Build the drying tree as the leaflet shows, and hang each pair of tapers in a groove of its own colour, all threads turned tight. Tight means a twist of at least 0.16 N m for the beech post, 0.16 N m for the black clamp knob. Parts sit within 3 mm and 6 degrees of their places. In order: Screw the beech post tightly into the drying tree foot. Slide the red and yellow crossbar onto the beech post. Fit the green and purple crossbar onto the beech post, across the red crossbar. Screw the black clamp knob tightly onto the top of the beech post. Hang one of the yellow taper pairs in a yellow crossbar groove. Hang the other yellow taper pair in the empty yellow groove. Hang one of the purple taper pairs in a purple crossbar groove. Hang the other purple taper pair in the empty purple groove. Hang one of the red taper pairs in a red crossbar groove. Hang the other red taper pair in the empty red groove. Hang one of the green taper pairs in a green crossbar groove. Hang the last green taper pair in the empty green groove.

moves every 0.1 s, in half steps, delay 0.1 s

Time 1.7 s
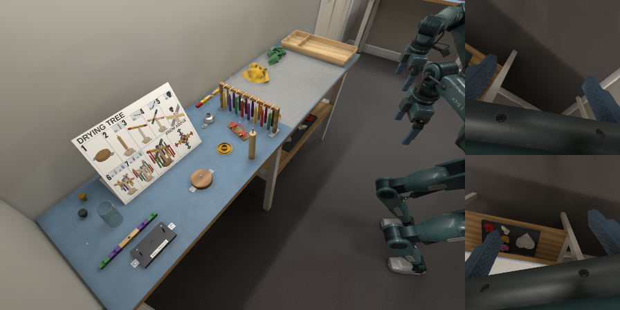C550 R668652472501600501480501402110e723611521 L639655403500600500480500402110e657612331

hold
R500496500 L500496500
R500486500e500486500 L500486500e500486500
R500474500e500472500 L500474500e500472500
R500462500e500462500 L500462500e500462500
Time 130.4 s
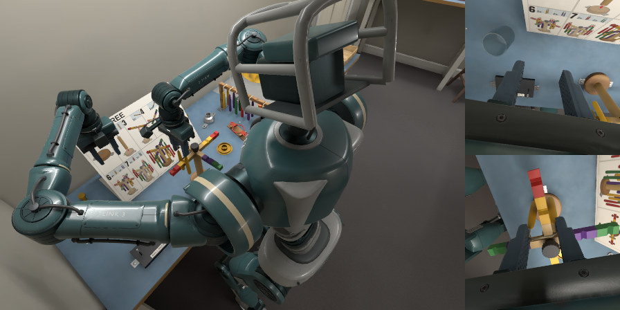C550 R454654381500600500420500560033e511592431 L398653374500600500569500572046e412606301

R500568500
R500552500
R502538498
R502528498
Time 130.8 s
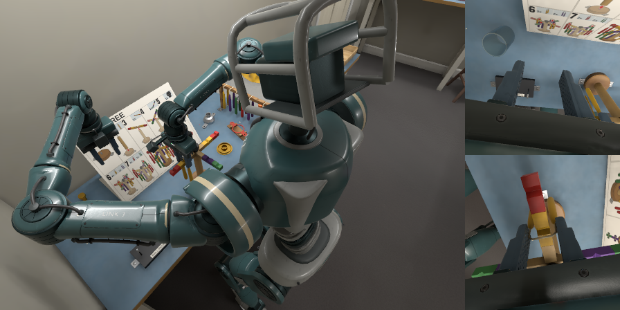C550 R454670381500600500420500560033e509599432 L398653374500600500569500572046e412606301

R500514500
hold
hold
R502502502500500500517
hold
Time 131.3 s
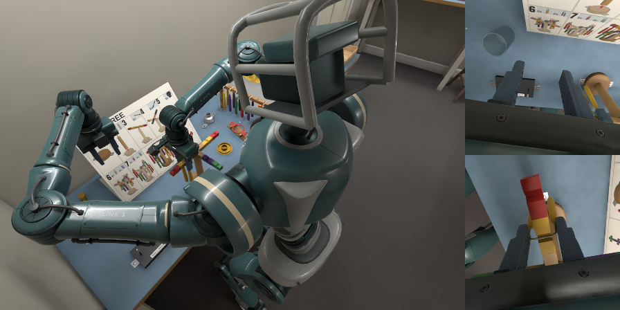C550 R454672380499600500420500560033e508601432 L398653374500600501569500572046e412606301

hold
hold
hold
hold
hold
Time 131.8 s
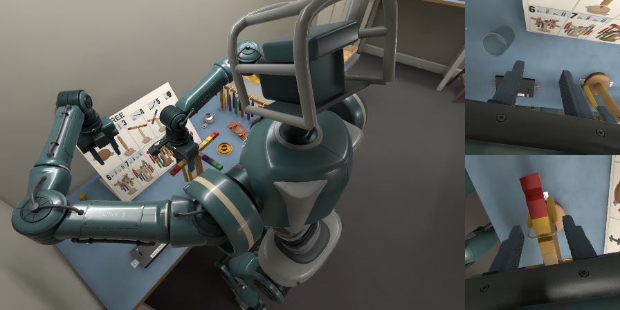C550 R455673381499600500420500560050e508601432 L398653374500600500569500572046e412606301

hold
R498474500
R500448502
R504430517500506500500
R510430537500512500500
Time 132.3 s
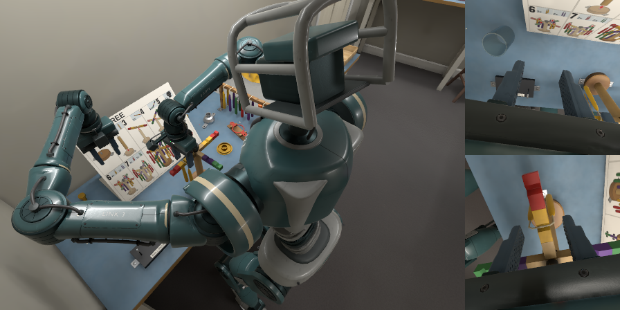C550 R455665381500600500420500560050e509599432 L398653374500600501569500572046e412606301

R514452565500522500500
R521482587498532500500
R526498602498538498500
R527504607500540498500e561496549
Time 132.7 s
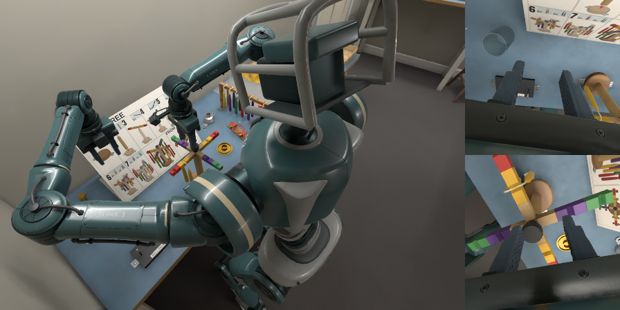C550 R458657397499600499433500574050e518594440 L398653374500600501569499572046e412606301

R525508604500538500500e560496543
R525510604500538500500
R526512609500540498500
R525516606502538498500
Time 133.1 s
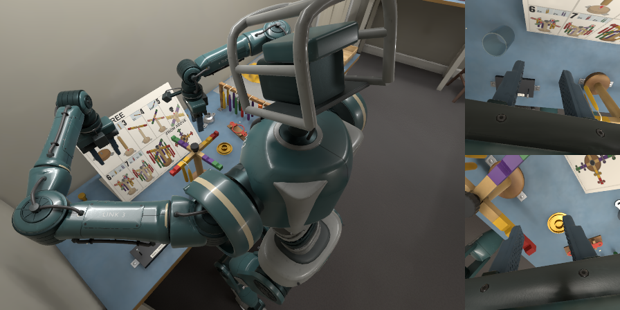C550 R464659420500600499458501591050e531594450 L398653374500600501569499572046e412607301

R525516604502538500500
R525516604500538500500
R525516606500538500500
R525516606500538498500
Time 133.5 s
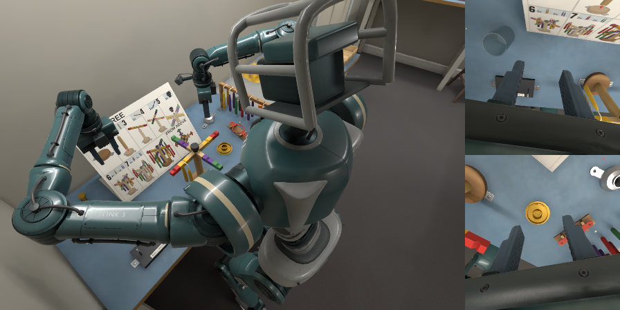C550 R469662443500600499485501599050e542597456 L398653374500600501569499572046e412607301

R527516605500540498500
R527516605502540500500
R525516606502538500500e519510508
R525516606500538498500
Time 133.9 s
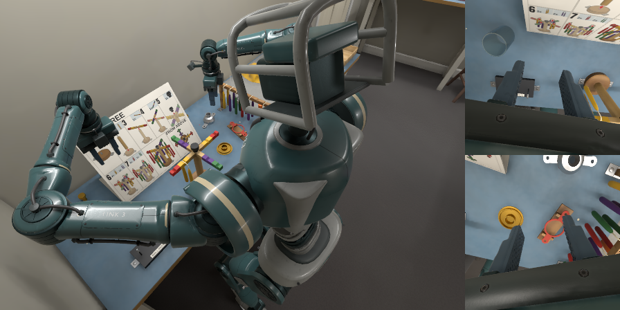C550 R475665466500600500515500599050e550601460 L398653374500600501569500572046e412607301

R525514606500538498500
R525516604502538500500
R525516604502538500500
R526514602502538500500
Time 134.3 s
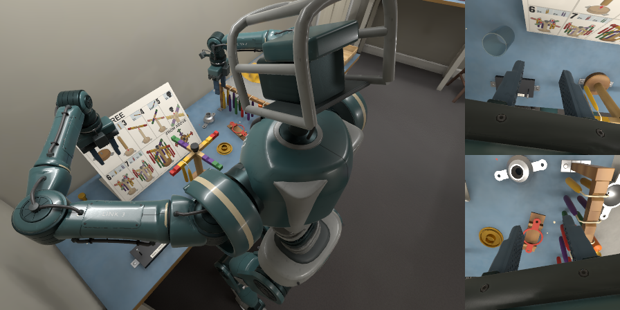C550 R480669489500600499543501590050e550604461 L398653374500600500569500572046e412606301

R520512585502530500500
R514510563502522498500
R506504534500512498500
hold
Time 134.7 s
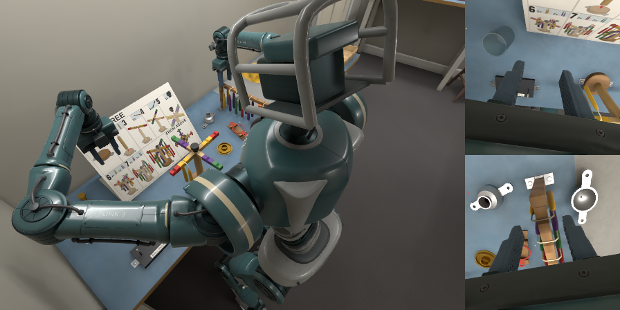C550 R485671505501600499561500579050e545609460 L398653374500600500569500572046e412606301

R500500500502500500500
hold
hold
R497518497
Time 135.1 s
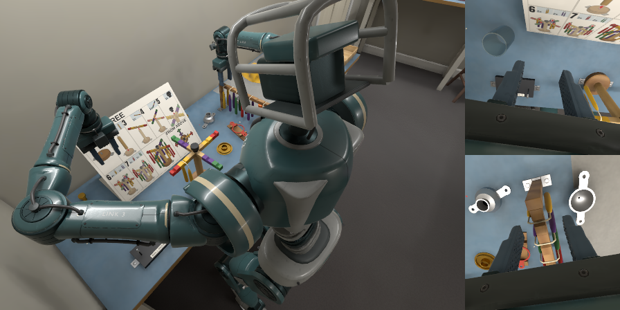C550 R485671505500600500561500579050e544610460 L398653374500600500569500572046e412606301

R493538494500500502500
R495548495
R498542500
R500526500
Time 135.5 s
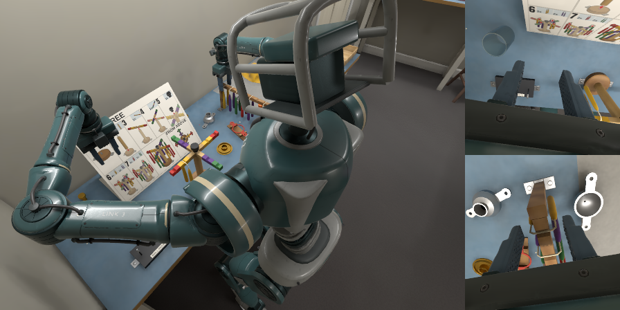C550 R484679505500600500561501579050e544613460 L398653374500600500569500572046e412606301

hold
hold
R500500500498500500497
hold
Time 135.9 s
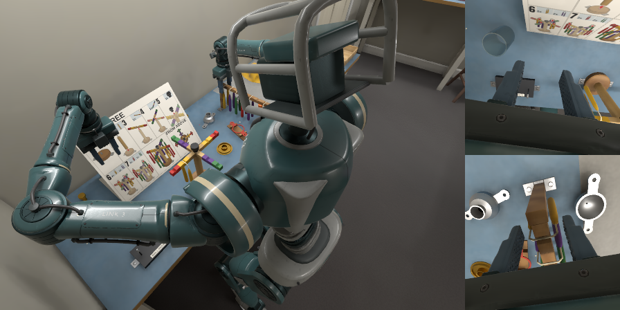C550 R484681505500600500561501579049e543614460 L398653374500600500569500572046e412606301

R500500500500500500497
hold
R500500500500500500497
hold
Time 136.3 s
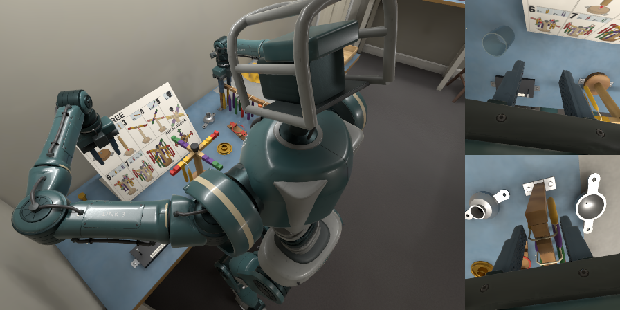C550 R484681505500600499561501579041e543615460 L398653374500600500569500572046e412606301

R500500500500500500497
hold
R500500500500500500497
hold
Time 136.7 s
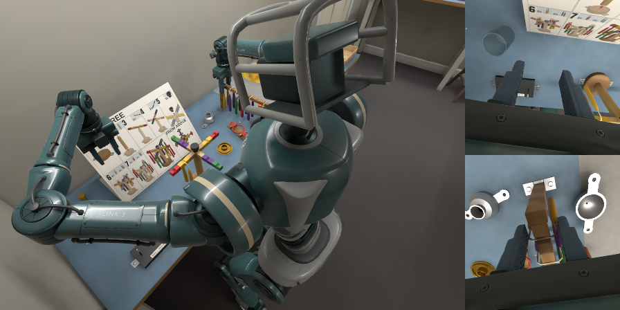C550 R484681505500600499561501579035e543615460 L398653374500600500569500572046e412606301

R500500500500500500497
hold
R500500500500500500497
hold
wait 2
